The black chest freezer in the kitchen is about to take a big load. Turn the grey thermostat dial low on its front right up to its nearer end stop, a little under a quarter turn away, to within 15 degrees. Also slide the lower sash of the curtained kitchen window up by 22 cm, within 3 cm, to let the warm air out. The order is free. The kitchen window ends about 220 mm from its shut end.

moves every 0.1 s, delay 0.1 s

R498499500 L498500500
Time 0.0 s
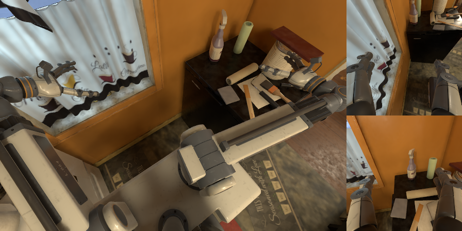C562 R608616375453516587588506547126t500425646i512574647m488574647e612606312 L419609348553554565567521429126t500575645i512426647m488426647e401584290 E466562

E504490
E512468
E521445
E524436
E519450
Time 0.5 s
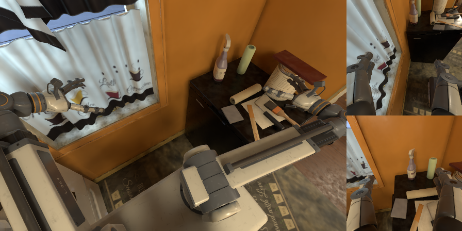C550 R618620363459516590591506540126t500425646i512574647m488574647e618610300 L427613350557554561561522424126t500575645i512426647m488426647e405588293 E471550

hold
R499500501
hold
hold
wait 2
R490495505498499499500 L496501502500498499500
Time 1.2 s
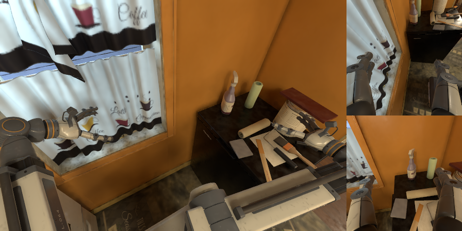C546 R622622359462516591592506538126t500425646i512574647m488574647e620611297 L430615351559554560559522422126t500575645i512426647m488426647e407589295 E472546

R481491511495498498500 L492501504500496499500
R471489517492497498500 L489501507500493499500
R465487520491496498500 L487500508500491499500
R459486524491495497500 L485500509500490499500
R455486527490495497500 L484500510501489499500
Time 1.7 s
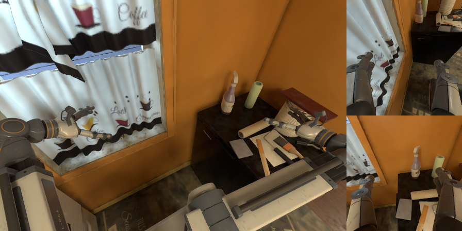C546 R609617366458527586590508542126t500425646i512574647m488574647e609601306 L426615353553554566567521429126t500575645i512426647m488426647e406589294 E472546

R452488527491495497500 L484500511501488499500
R452489526491495497500 L484499511500488499500
R451490525492495497500 L484499511500489499500
R450490525493496497500 L484499511501489499500
R449491524493496497500 L485500511501488499500
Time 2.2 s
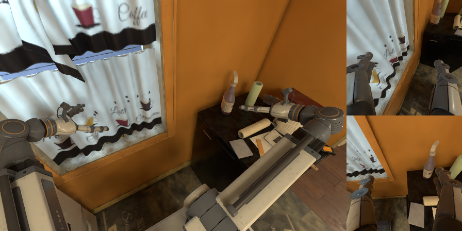C546 R585612380452543577587510548126t500425646i512574647m488574647e591590320 L418614359539552576581520444126t500575645i512426647m488426647e407590293 E472546

R449491522493496497500 L485500510501488499500
R449492521494497497500 L485500510501488499500
R448493519495497497500 L485499510501488499500
R447494518496497497500 L486499509500488499500
R446494517496498497500 L486500509500489499500
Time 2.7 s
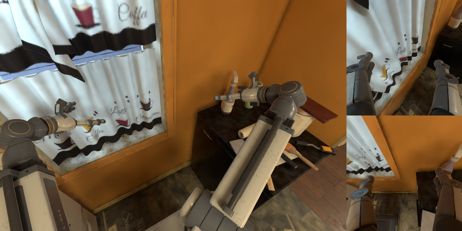C546 R558608391451554568585511552126t500425646i512574647m488574647e571583331 L410613365523550583591519463126t500575645i512426647m488426647e409590294 E472546

R445495515496499497500 L486500509501489499500
R445495513496499497500 L485500509501488499500
R445496512497499498500 L486500508501488499500
R445496511498499498500 L487501508501488499500
R445497510498500498500 L487501507501488499500
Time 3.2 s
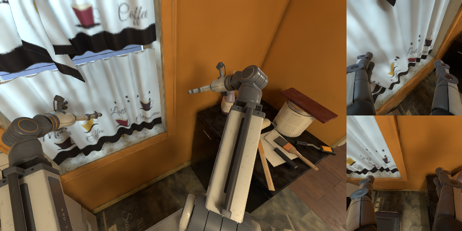C546 R530606398453561563584510553126t500425646i512574647m488574647e548578338 L404613369506549587597518483126t500575645i512426647m488426647e412590296 E472546

R445497509499501497500 L487501507501488499500
R444497507 L488501507501489499500
R443498505500502498500 L489501506501489499500
R443500504500502498500 L489501505501488499500
R443500503502503498500 L489501505502488499500
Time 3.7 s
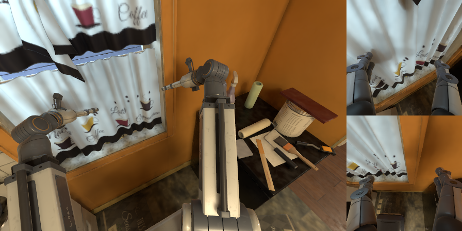C546 R502605401457565563586507551126t500425646i512574647m488574647e524576341 L398613372489547587599516504126t500575645i512426647m488426647e415591298 E472546

R444501503503503499500 L489501505502488500500
R444502501504504499500 L490501504502489500500
R444504501505504500500 L491502504503489499500
R443504500506504500500 L490503504503488499500
R443506499508504500500 L491503504503488499500
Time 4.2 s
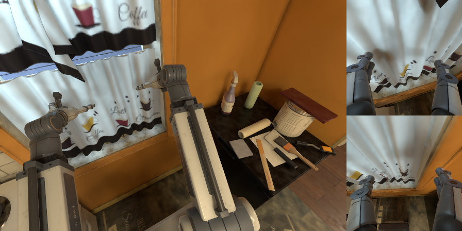C546 R473606402463561570589502545126t500425646i512574647m488574647e499579338 L393613374471544585596514525126t500575645i512426647m488426647e420593301 E472546

R444507498509504500500 L492502503503489500500
R445509497511503501500 L492502502503489500500
R446511497513502501500 L492502502504489500500
R451513496513501501500 L493502502504490500500
R458513495511499501500 L494502501503492500500
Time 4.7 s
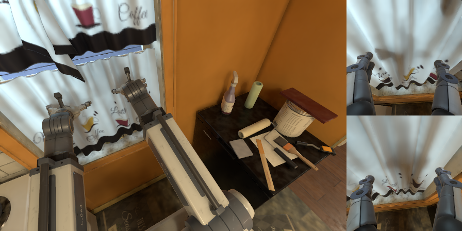C546 R445610401468546583592494539126t500425646i512574647m488574647e476590332 L389614375455539580589511544126t500575645i512426647m488426647e425596304 E472546

R468512495509498500500 L495501501503494500500
R478510496506498500500 L496501501502496500500
R488506498 L497501501501497500500
R495502500501499500500 L498501500
L498501500500500500500
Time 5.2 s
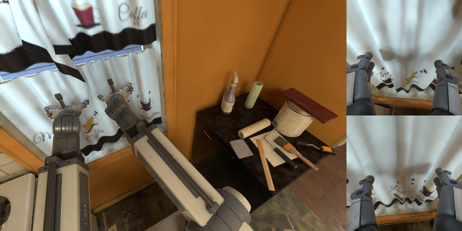C546 R433614400466536587591490540126t500425646i512574647m488574647e470597329 L388614376448535578585510552126t500575645i512426647m488426647e426597305 E472546

L498501500
hold
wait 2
R498501501 L497501501
hold
R497501501 L497502501
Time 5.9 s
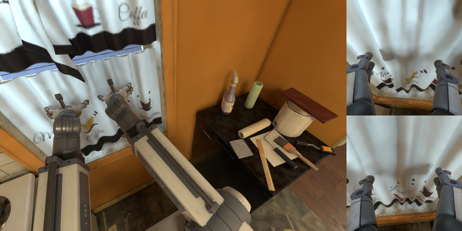C546 R433614400465536587591490541126t500425646i512574647m488574647e470597329 L387614376448535578585510552126t500575645i512426647m488426647e426598305 E472546

hold
L498501500
hold
hold
R499503501 L498503501
R499506501e503506500 L498507501e503505500
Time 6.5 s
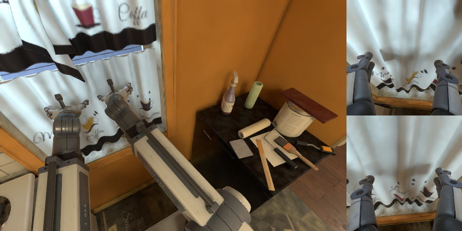C546 R433614400465536587591490541126t500425646i512574647m488574647e470597329 L387615376448535578585510552126t500575645i512426647m488426647e426598305 E472546

R498510501e503510499 L498510500e503509500
R498514500e502513499 L499513500e503512499
R498516500e503515499 L498516500e503514500
R499519500e503518499 L498520501e502518500
R498523501e503522499 L498523501e502521500
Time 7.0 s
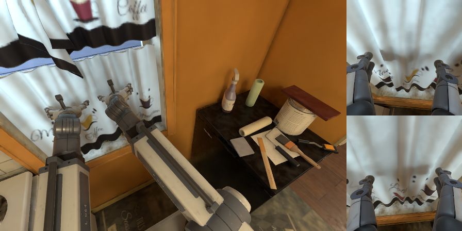C546 R433615400465536587591490541126t500425646i512574647m488574647e470598329 L387616376448535578585510552126t500575645i512426647m488426647e426599305 E472546

R498526501e503524500 L499525501e503523500
R498523500e503522499 L499523500e503521499
R499521500e503520499 L498521500e502520500
R499518500e503518499 L498519500e502517500
R499517501e503517500 L498517501e502516500
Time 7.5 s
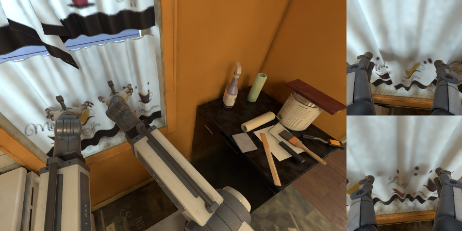C546 R433616400465536587591490541126t500425646i512574647m488574647e470598329 L387617376448535578585510552126t500575645i512426647m488426647e426599305 E472546

R498520501e502520500 L499520501e502519500
R498524500e502523499 L499524500e503522500
R498521500e502520499 L498521500e502519500
R499516500e503516499 L498517500e502515500
R499515501e503515500 L498516501e502515500
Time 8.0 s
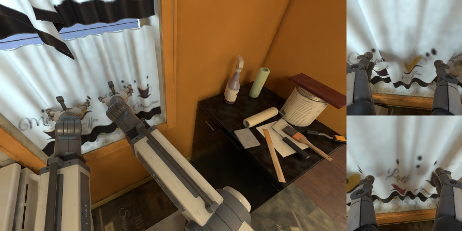C546 R433616400465536587591490541126t500425646i512574647m488574647e470599329 L387617376448535578585510552126t500575645i512426647m488426647e426600305 E472546

R499519501e502519500 L499519501e502518500
R498521500e502521499 L499520501e502519500
R498522500e502522499 L498522500e502521500
R498523500e502523499 L498524500e502522499
R499525501e503524500 L498525500e502523500
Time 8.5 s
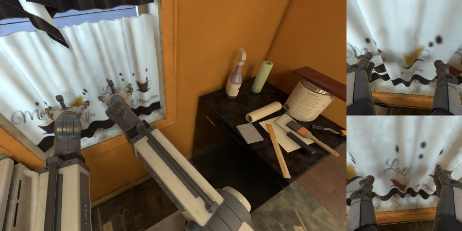C546 R433616400465536587591490541126t500425646i512574647m488574647e470597329 L387616376448535578585510552126t500575645i512426647m488426647e426598305 E472546

R499522501e503521500 L499521500e502520500
R499520500e502519499 L499520500e503519499
R498520500e502519499 L499520501e502519500
R498521500e502520499 L498521501e502520500
R498522501e502522500 L498523501e502521500
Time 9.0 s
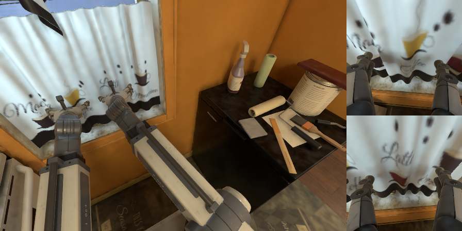C546 R433616400465536587591490541126t500425646i512574647m488574647e470598329 L387616376448535578585510552126t500575645i512426647m488426647e426599305 E472546

R499524500e502523499 L498524500e502523500
R499523500e503522499 L499523500e502521499
R499520500e502519499 L499520500e503519499
R498521501e502520500 L499521500e502520500
R499521501e502520500 L498521501e502520500
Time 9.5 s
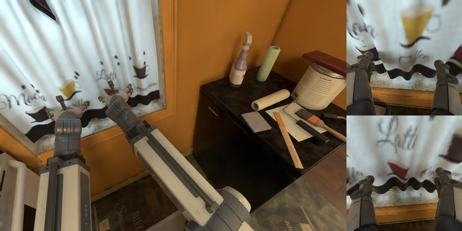C546 R433616400465536587591490541126t500425646i512574647m488574647e470598329 L387616376448535578585510552126t500575645i512426647m488426647e426599305 E472546

R499522500e502521500 L498523501e502521500
R499519500e502519499 L498520500e502518500
R498519500e502518500 L499519500e502517499
R499517501e502517500 L499517500e502516500
R499519501e502518500 L499519500e502518500
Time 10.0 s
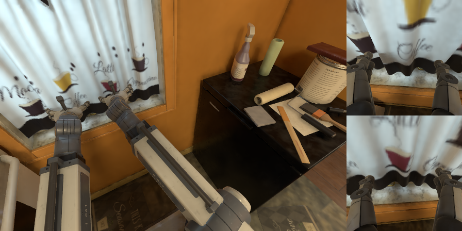C546 R433616400465536587591490541126t500425646i512574647m488574647e470598329 L387617376448535578585510552126t500575645i512426647m488426647e426599305 E472546

R499518500e502518499 L499518500e502517500
R498520500e502519499 L498520501e502518500
R498519500e502519499 L499519501e502518500
R499522501e502521500 L499522500e502521499
R499522500e502522499 L499522500e502521500
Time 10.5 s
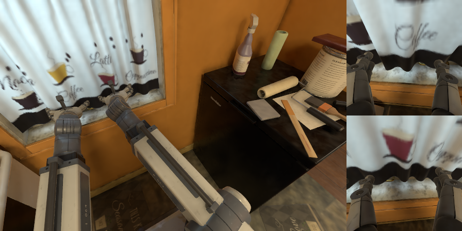C546 R433616400465536587591490541126t500425646i512574647m488574647e470597329 L387616376448535578585510552126t500575645i512426647m488426647e426598305 E472546

R499524500e502523499 L498524500e502522500
R499520500e502520499 L498520500e502519500
R499521501e502520500 L499521500e502520500
R499521501e502520500 L499521501e502520500
R499520500e502519500 L499520501e502519500
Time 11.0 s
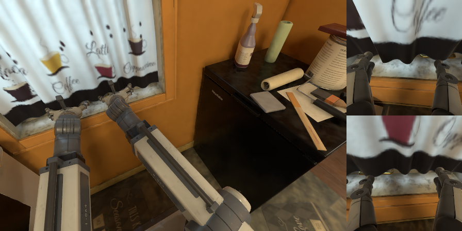C546 R433616400465536587591490541126t500425646i512574647m488574647e471598329 L387616376448535578585510552126t500575645i512426647m488426647e426599305 E472546

R499516500e502516499 L499517500e502516500
R498513500e501513500 L499513500e502513500
R498510500e501510500 L499510500e502510500
R499506500 L498506501
hold
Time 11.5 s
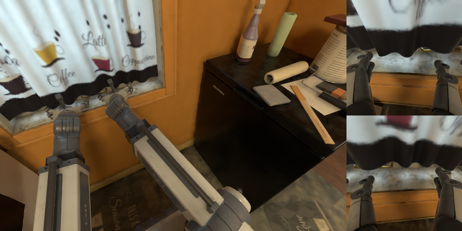C546 R433614400465536587591490541126t500425646i512574647m488574647e470597329 L387614376448535578585510552126t500575645i512426647m488426647e426598305 E472546

L499502500
hold
hold
R499503502 L498502502
R498509506503500501500 L496508507502500501500
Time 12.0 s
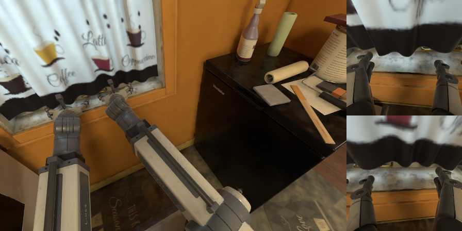C546 R433615400465535587591490541126t500425646i512574647m488574647e471597329 L387615376448535578585510552126t500575645i512426647m488426647e426598305 E472546

R496516512506500503500 L494515514505499503500
R494522520508501504500 L492519522507499505500
R491523526509501504500 L490519527509500506500
R488517527510500504500 L487514529509500506500
R486510526509499504500 L487509527508500505500
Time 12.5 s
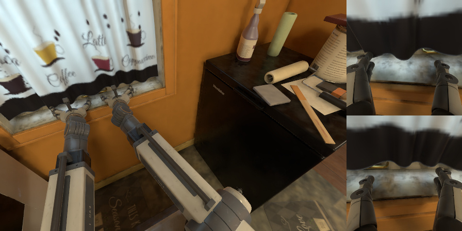C546 R430623411464521591592490538126t500425646i512574647m488574647e468611336 L383623387445521581584510554126t500575645i512426647m488426647e424611314 E472546

R488506521 L489505522
R491502515 L491502516
R495496508501500500500 L494497508
R498492503 L497492503501500500500
R499487500501500501500 L499486500502500500500
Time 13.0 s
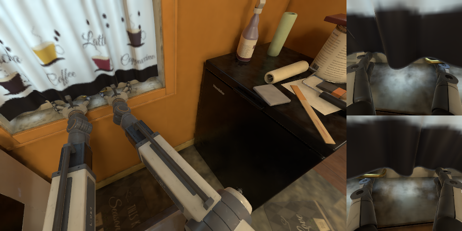C546 R427623417463515592592490539126t500425645i512574647m488574647e465613342 L380623394445516582583511554126t500576645i512426647m488426647e421613320 E472546

R499480499502500502500 L499478500504500500500
R499468498503500505500 L500466499506500499500
R499458498503500508500 L501456499509500497500t500497501
R499453498502501510500t500502501 L501451499510499495500
R499452498502501510500t500503501 L501450499511499494500t500496502
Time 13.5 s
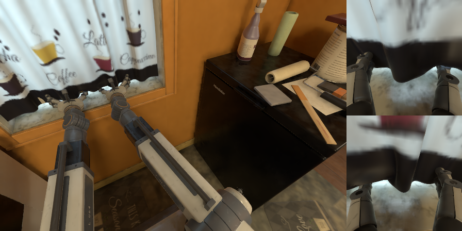C546 R427610417463509593592487538126t500423645i512574647m488574647e465606341 L380610393444510582583514555126t500577644i512426647m488426647e422605319 E472546

R499450497501500510500 L501449499509500494500t500496502
R499450498 L501448499507500494500t500495502
R500449498t500503501 L501447499
R500448498 L501447499t500495502
R500448498 L500447499
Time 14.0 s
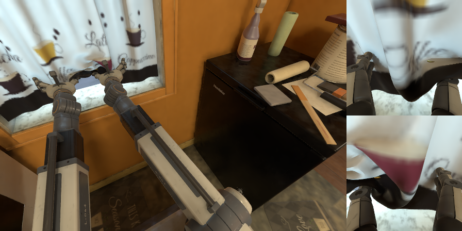C546 R427588417463506593592489537126t500424645i512574647m488574647e465589341 L380587393444506583582513555126t500576645i512426647m488426647e422589319 E472546

R500449498t500503502 L500448499
R500453498 L500452499
R500459498 L500458499
R500467498t500504502 L500466499t500496502
R500475498 L500474498505500493500
